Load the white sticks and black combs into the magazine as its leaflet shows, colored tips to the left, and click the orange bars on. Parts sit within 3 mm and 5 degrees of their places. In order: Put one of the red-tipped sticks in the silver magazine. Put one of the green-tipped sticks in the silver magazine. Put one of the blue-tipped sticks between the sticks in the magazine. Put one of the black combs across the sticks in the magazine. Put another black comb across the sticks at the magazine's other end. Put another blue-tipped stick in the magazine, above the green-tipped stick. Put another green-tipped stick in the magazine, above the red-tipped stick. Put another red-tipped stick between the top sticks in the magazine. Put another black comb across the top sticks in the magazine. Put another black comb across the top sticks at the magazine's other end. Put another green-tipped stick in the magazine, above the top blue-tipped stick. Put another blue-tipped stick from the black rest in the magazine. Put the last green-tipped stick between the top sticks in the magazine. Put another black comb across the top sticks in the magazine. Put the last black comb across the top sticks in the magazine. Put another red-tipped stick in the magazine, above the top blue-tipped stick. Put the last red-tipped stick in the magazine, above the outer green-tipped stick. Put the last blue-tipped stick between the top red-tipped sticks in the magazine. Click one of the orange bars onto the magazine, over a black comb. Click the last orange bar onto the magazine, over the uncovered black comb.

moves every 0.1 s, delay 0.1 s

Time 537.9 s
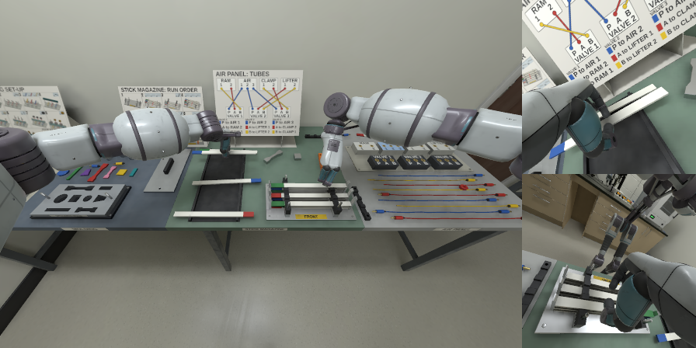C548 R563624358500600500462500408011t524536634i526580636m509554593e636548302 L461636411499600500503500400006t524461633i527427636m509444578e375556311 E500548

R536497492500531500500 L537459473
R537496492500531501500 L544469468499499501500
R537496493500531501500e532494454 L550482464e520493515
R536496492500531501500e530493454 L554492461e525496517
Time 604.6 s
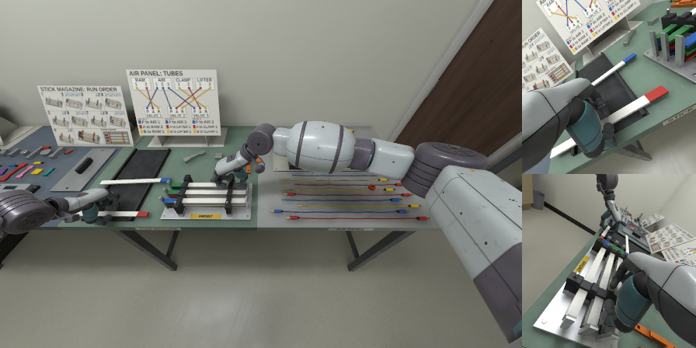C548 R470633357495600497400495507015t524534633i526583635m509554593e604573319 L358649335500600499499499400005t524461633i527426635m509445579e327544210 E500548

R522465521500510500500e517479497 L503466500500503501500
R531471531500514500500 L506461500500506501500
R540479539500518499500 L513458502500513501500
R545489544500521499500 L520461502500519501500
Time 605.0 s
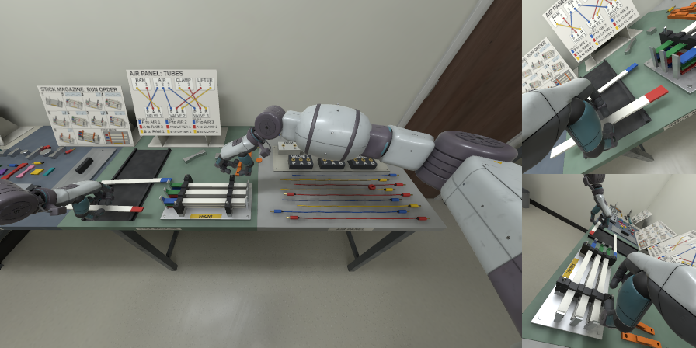C548 R477620365495600498402495519015t524533633i526583635m509554593e610565318 L359637336499600500495500400005t524461633i527426635m509445579e328544205 E500548

R548496548500522499500e524490488 L526465503500526501500
R549499549500522499500e521490489 L530468503499530500500
R549500548501522499500e518492490 L532474503499532499500
R548500548501523499500e515494491 L532481504499533499500
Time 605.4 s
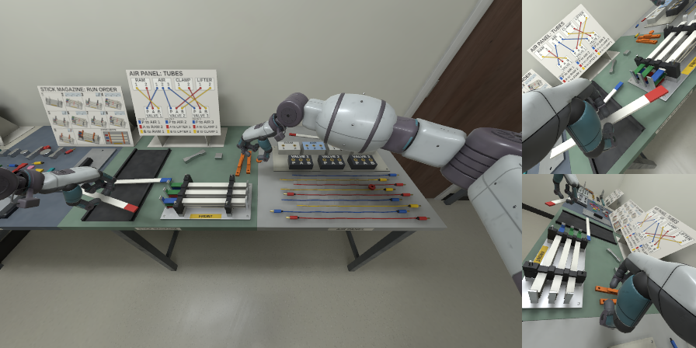C548 R496617383495600499412497547015t524533633i526583635m509554593e619561314 L368622336497600501464500407005t524461633i527426635m509445579e327543205 E500548

R548500549501523499500e511495493 L532490503499533499500
R548500549501523499500e507495496 L532496504499533499500
R549500549501523498500e505495497 L532500504499532499500
R549501548500523498500e502496500 L532501504499532499500
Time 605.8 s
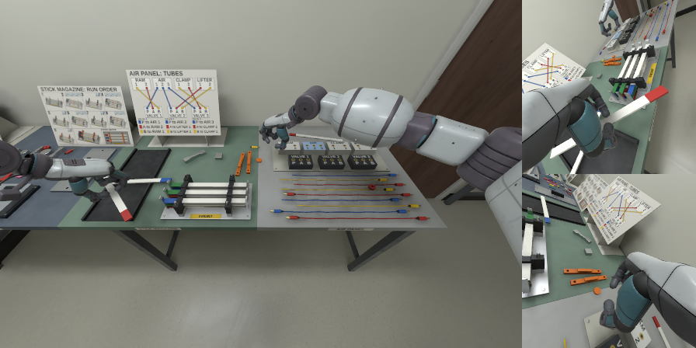C548 R516616403496600500430497572015t524533633i526583635m509554593e624559311 L381616337498600502427500432005t524461633i527426635m509445579e327541215 E500548

R548500549501523498500e499497501 L532501503500532500500
R548501549501522499500e496497504 L532501503499533500500
R548500549501522498500e492496506 L532501503499533500500
R549501549500523498500e489496508 L532501503499533500500
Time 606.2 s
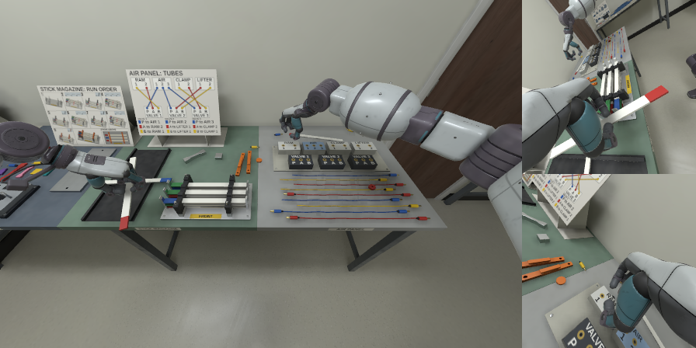C548 R535616422497600500456498590015t524533633i526583635m509554593e624557311 L393616338499600503404500470005t524461633i527426635m509445579e328539230 E500548

R548501549501523498500e485496511 L532501503499532500500
R548502549501523498500e481497513 L532501503499532500500
R547506547501522498500e477499515 L532501503499532500500
R544512545500521498500e471502517 L532501503499532500500
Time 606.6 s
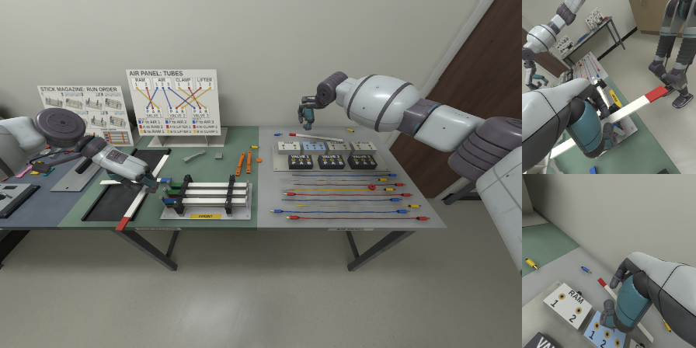C548 R558617443498600500490500599015t524533633i526583635m509554593e615556317 L407616339500600502402500521005t524461633i527426635m509445579e333536254 E500548

R540524541501519498500e467508517 L532501503499532500500e519494550
R535533537501517498500e463512517 L532501503499532500500e522494550
R527539528501513499500 L532500503500532500500e524494549
R518539519501509499500 L532501502500532500500e527496549
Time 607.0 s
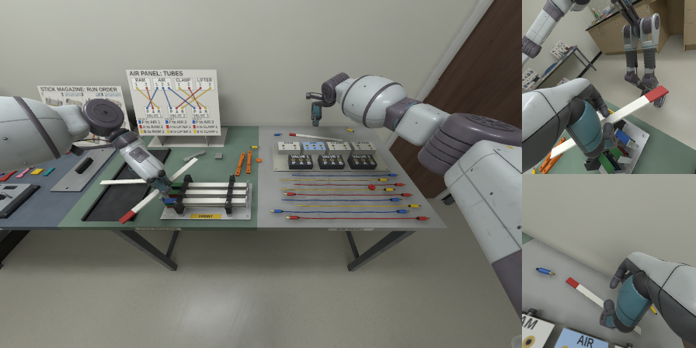C548 R572624457499600499513501599015t524533633i526584635m509554593e605558322 L419616340501600502417500556005t524461633i527426635m509445579e339535268 E500548

R509531510501505498500 L532500503500532500500
R502522505 L532500502500532501500
R500513501 L532500502500532501500
R499506500 L532501502500531500500e533496541
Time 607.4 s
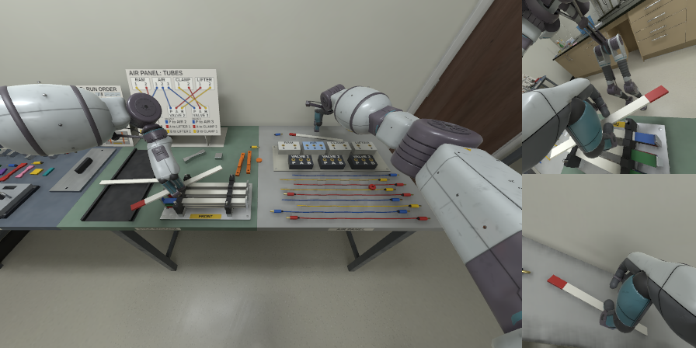C548 R577637462500600499521501598015t524533633i526584635m509554593e595563326 L431617340502600501450500587005t524461633i527426635m509445579e349533286 E500548

R500500500501500500500 L528504502500528500500e531496536
L523508501500523501500e528499530
L515511501500515501500
L509510501500508500500
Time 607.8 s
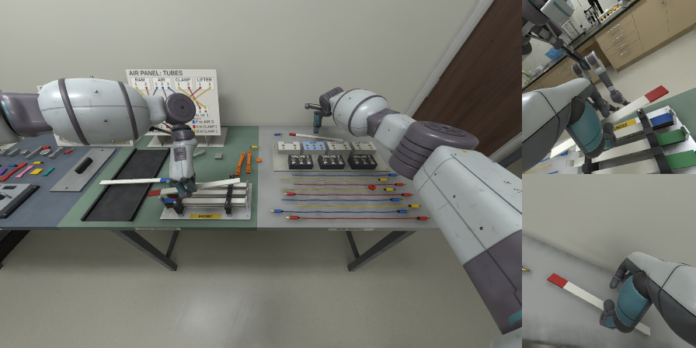C548 R577638462500600500521500598015t524533633i526584635m509554593e594564325 L442618341502600500487500599005t524461633i527426635m509445579e361533301 E500548

L503508500500503500500
L500503499500501500500t501494498i501507497
hold
hold
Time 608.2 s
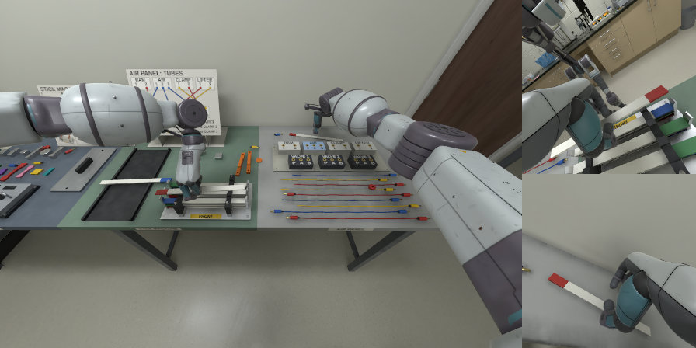C548 R577638463500600500521500598015t524533633i526584635m509554593e595564325 L445621341502600500495500600005t524461633i527426635m509445579e365534304 E500548

hold
hold
hold
R500505499 L500503501500501500500
R501511499 L500506501500502501500
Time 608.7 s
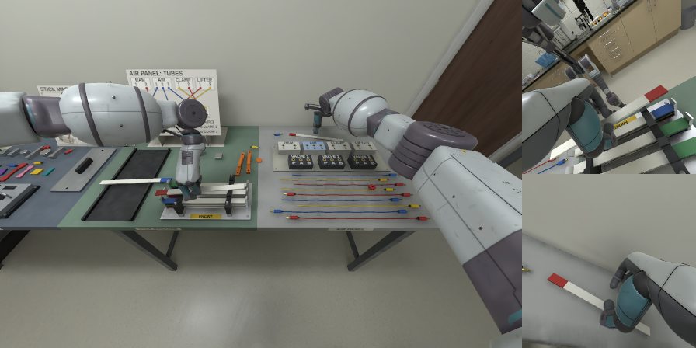C548 R577638463500600500521500598015t524533633i526584635m509554593e594564325 L445621341502600500495500600005t525461633i527426635m509445579e364534304 E500548

R501519498 L500510501500503502500
R501522498500501500500 L500513501500504502500
R501522498 L500516501500504502500
R501519500 L500517500500503501500e507504506
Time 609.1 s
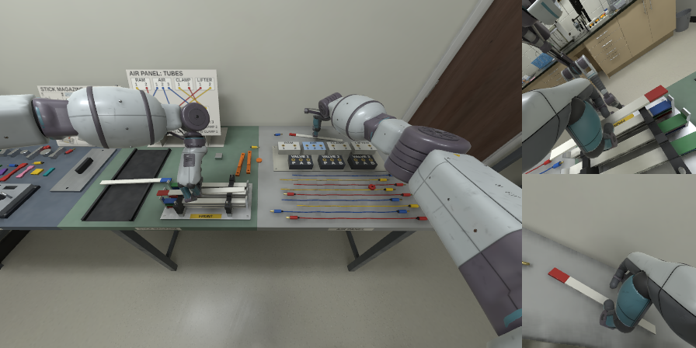C548 R577645462500600500522500598015t524533633i526584635m509554593e593567325 L444625342500600500499500600005t525461633i527426635m509445579e366536305 E500548

R500516500 L500517500500502501500
R499513500 L499517500
R500509500 L499515499
R500506500 L500511500
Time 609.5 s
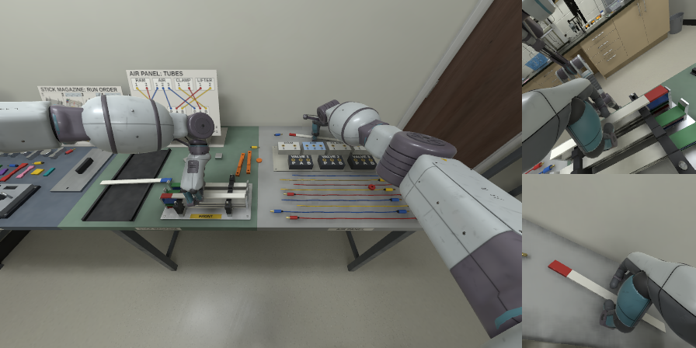C548 R578652462500600500522500598015t524533633i526583635m509554593e589571326 L444632342499600499502501600005t525461633i527426635m509445579e368539308 E500548

R500506499i500500501 L501506501501500500500
Ri500500502
hold
hold
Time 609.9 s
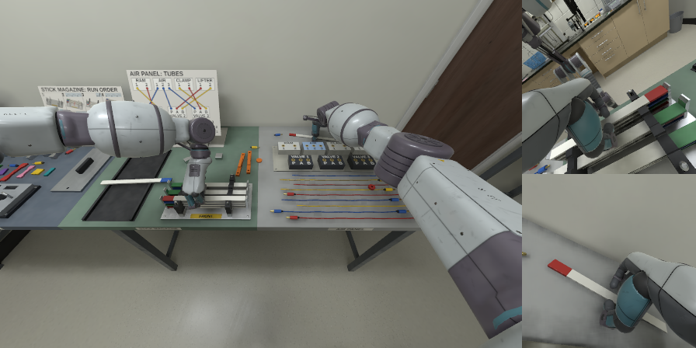C548 R578652463500600501522500597015t524533633i526583634m509554593e589571326 L444635342499600500502500600005t525461633i527426635m509445579e369540308 E500548

Ri499501502
Ri499501503
hold
Ri499502503
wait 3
Ri499503503
hold
hold
R500505499t500503500i500497501 Lt500497499i501504498
R500504499t500505500i500495500 Lt499500500i500501500
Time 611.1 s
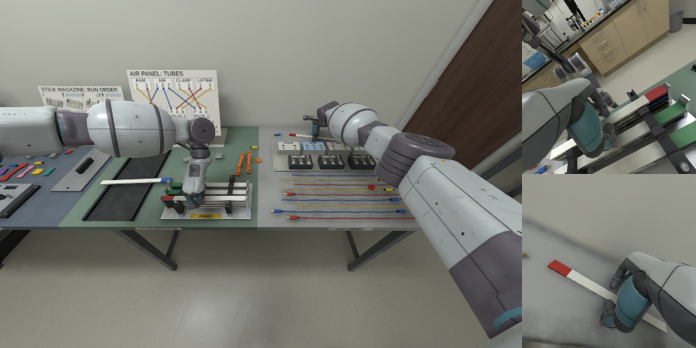C548 R578652463500600501522499597015t524533633i526582635m509554593e589571326 L444635342499600500502500600005t525461633i527426635m509445579e369540308 E500548

Lt500501500i500499500
Rt500503500i500496500 Lt500501500
Ri500496501 Lt501501500i500499500
Rt500501500 L500501501t501502500i500498500
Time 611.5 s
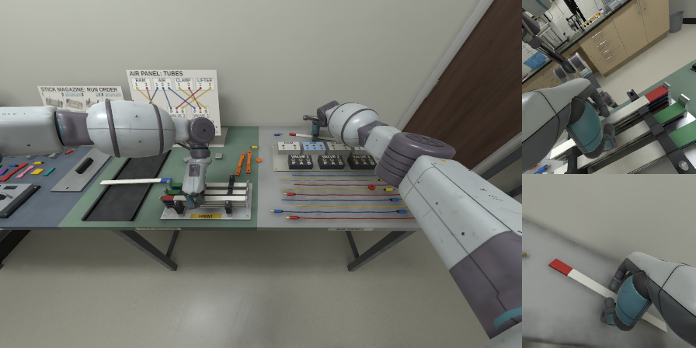C548 R578652462500600500522500597007t524538633i526577634m509554593e589571326 L444635342499600500502500600007t524463633i527425635m509445579e369540308 E500548

Rt500502500i500496501 Lt500504500i499496500
Rt500500499i500500501
Rt500502498i500499499m500500498 Lt499501500i499497500m500501504
Rm500500496 L501499500t500498500i500498500m500501508
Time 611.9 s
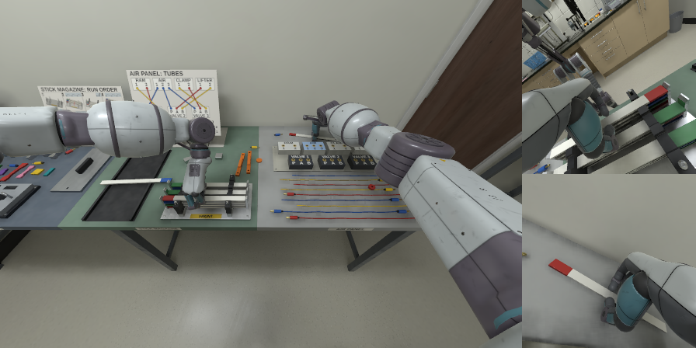C548 R578652462500600500522500597006t524538633i527574635m509554593e589571326 L444635342499600500502500600013t525466633i526421635m509445579e369540308 E500548

Rt500504499i500497499 L500492500t500498500m500502509
Rm500500496 L499483501500499500500m500500508
Rm500500497 L496474502500496500500m500499506e493486494
Rm500500497 L492471504500491500500e490485491
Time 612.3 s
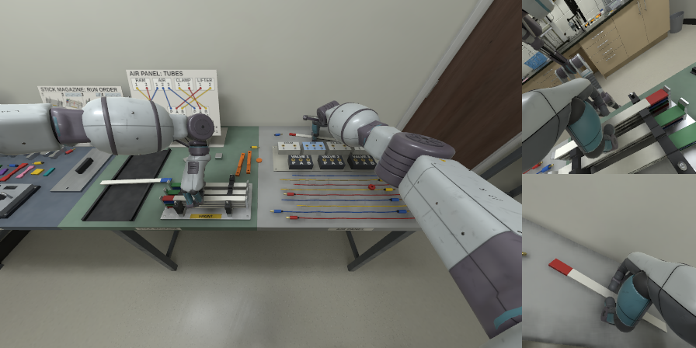C548 R578652462500600500522500597005t524539633i527574634m509554588e589571326 L444631342499600500501500600011t525464633i526420635m509446590e368539307 E500548

L486474507499484500500e483488484
L480480509499477500500m500500501e479494479
L475484511499472500500e476496475
L473487512500470499500e474497472
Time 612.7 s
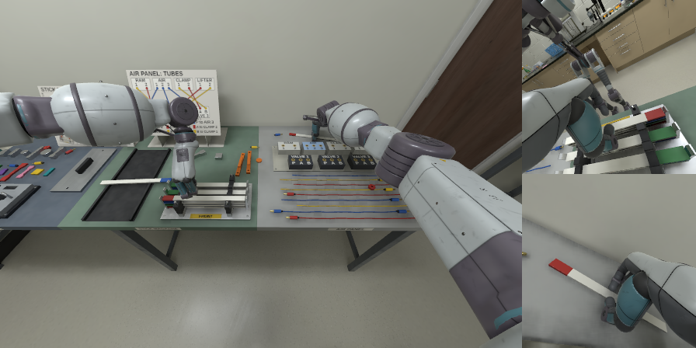C548 R578652462500600500522500597005t524539633i527574634m509554586e589571326 L438621345498600500476500597011t525464633i526420635m509445592e362534302 E500548

L472491512500469499500e474500470
L473494512500469500500e475501469
L473496513500469500500e478502471
L472500512500469500500e478502469
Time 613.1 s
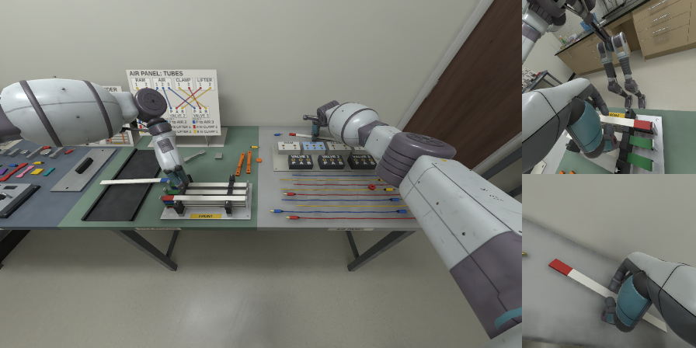C548 R578652462500600500522500597005t524539633i527574634m509554586e590571326 L428617350499600499438500578011t525464633i526420635m509445592e352533290 E500548

L472500512500469499500e479503469
Rt501504499i501496499m500500498 L473500512501469499500e480501468
L473501512501469500500e482502469
L473500512501469500500e483501469
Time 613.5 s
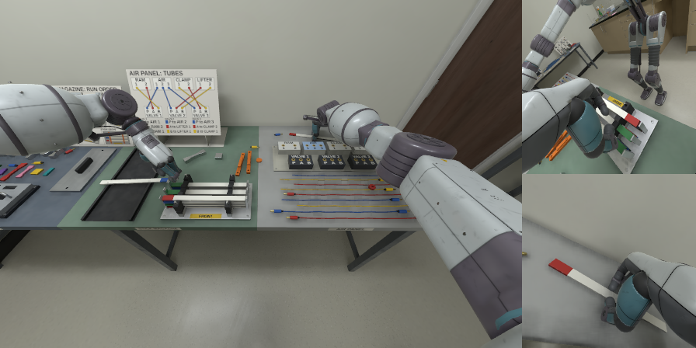C548 R578651462500600500522500597005t524539633i527574634m509554584e590571326 L417617354499600499411500545011t525464633i526420635m509445592e344534279 E500548

L473500511501469500500e484502469
Ri500496499m500501498 L472501511501469500500e485502469
L473499512501469500500e486501469
Rt501506498i501494498 L473500512501469499500e487501469
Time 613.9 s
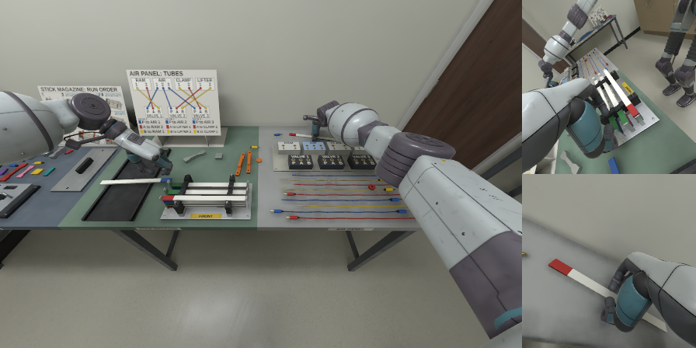C548 R578652462500600500522500597005t524539633i527574635m509555582e590571326 L404617360499600499400499498011t525464633i526420635m509445592e337535264 E500548

L474501512501469499500e489502472
Rt501507498i501493498m500500498 L473500512501469500500
L473500512501469501500
L473500511501469501500
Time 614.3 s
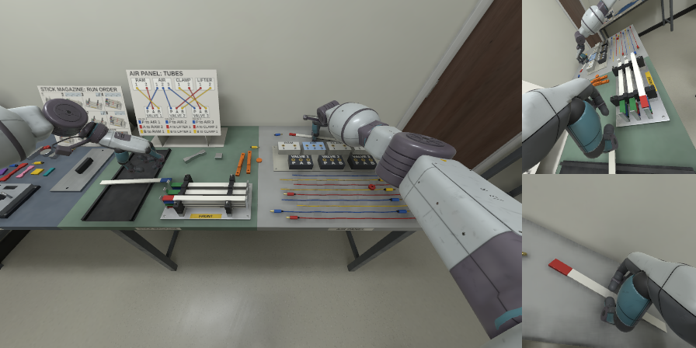C548 R578652462500600500522500597005t524539633i527574635m509555581e590571326 L395617364501600499408500461011t525464633i526420635m509445592e334535256 E500548

L474500512501469500500
Rm500501499 L474501512501469500500
L474503512501470501500
L474505512501470501500e496498486
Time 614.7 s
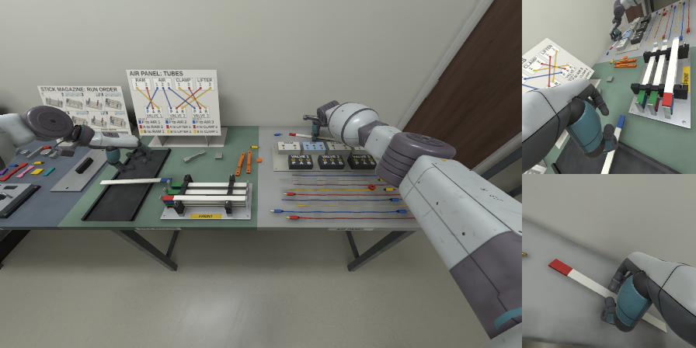C548 R578651462500600500522500598006t524539633i527574635m509556580e590571326 L384617368501600499433500425011t525464633i526420635m509445592e331536248 E500548

L474511512501469501500e498498491
L474517512501469501500e499500496
L475523512501469501500e500502500
L475527511501471501500e501501505
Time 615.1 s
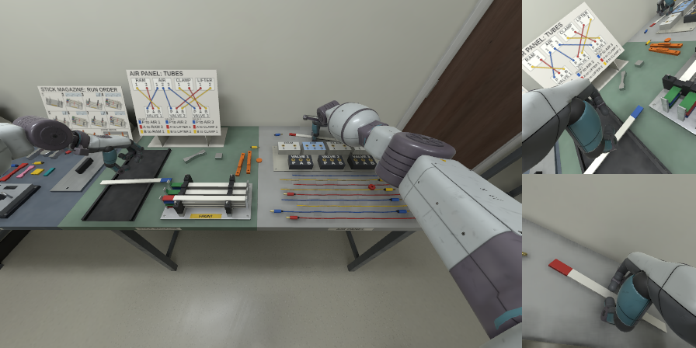C548 R578652462500600500522500598006t524539633i527574635m509556579e589571326 L373622373501600499470500405011t525464633i526420635m509445592e330536245 E500548

L479529509501475502500e502503508
L484528508501481502500
L491525506500488502500
L496520504500494501500
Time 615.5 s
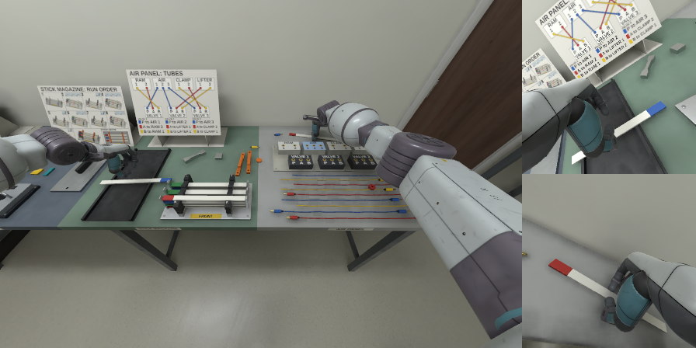C548 R578651462500600500522500598006t524539633i527574635m509556579e590571326 L365632376501600500502500400011t525464633i526420635m509445592e331537247 E500548

L500512502
hold
hold
L500500500
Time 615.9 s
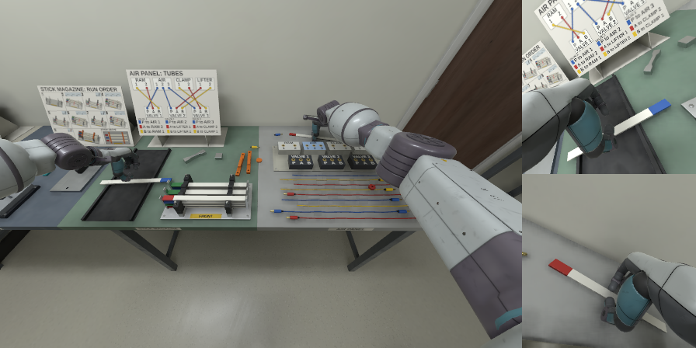C548 R578651462500600500522500598006t524539633i527574635m509556579e590571326 L365636377500600500505500400011t525464633i526420635m509445592e331538250 E500548

hold
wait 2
R500501500 L501506500t500503500i500497500
R500496500 L501513500
R500487500 L501521499500501500500
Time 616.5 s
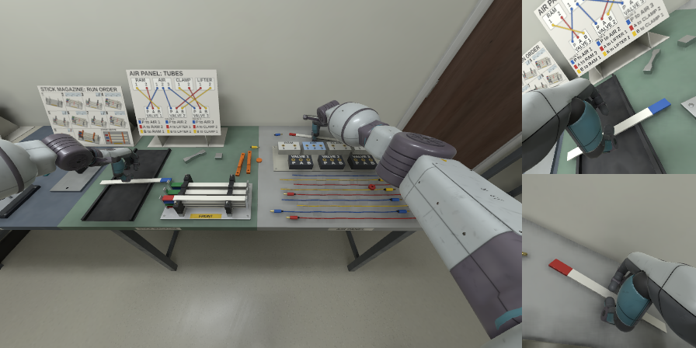C548 R578651462500600500522500598006t524539633i527574635m509556579e590571326 L365638377500600500505500400013t525465633i526418635m509445592e331538250 E500548

R500476500 L501523499
R499464499e518480499 L501522498
R496457496e520476498 L500519499e503502508
R490452492500499499500e524475496 L500514499
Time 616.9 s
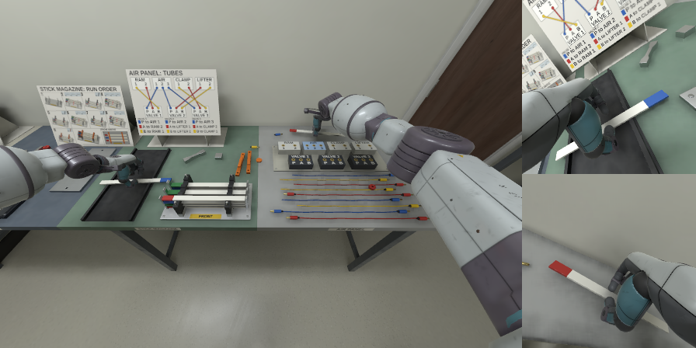C548 R577641462500600500522500597006t524539633i527574635m509556579e595567325 L365646376500600500504500400015t525467633i526417635m509445592e332540252 E500548

R481452486e525477494 L500509500
R471457478499499500500e525480493
R463462472499499501500e523482492
R455472467499498501500e518487493
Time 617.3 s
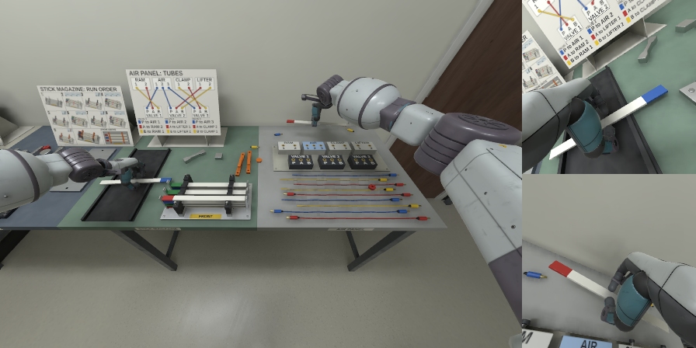C548 R569622455501600501521499598005t524539633i527574636m509556579e605557322 L365649376500600500504500400015t525467633i526417635m509445592e333540254 E500548

R450484463499498500500e513492494
R447494460498498500500e507497496
R445499459498498500500e503500498
R445501459498497500500e499503500
